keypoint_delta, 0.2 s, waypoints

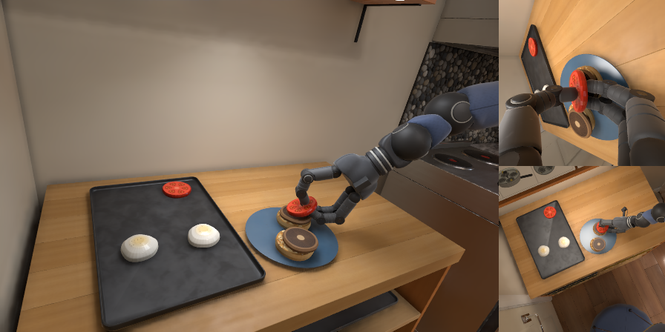R 184 347 577, -67 74 4, 74 67 -4, 8, tips 0 -18 158, 15 13 160, -15 12 161. Base. Camera 1282, 6 41 91, 99 -14 0

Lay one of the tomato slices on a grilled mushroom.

R490485501487491499532525497t500479513i500523513m500523513
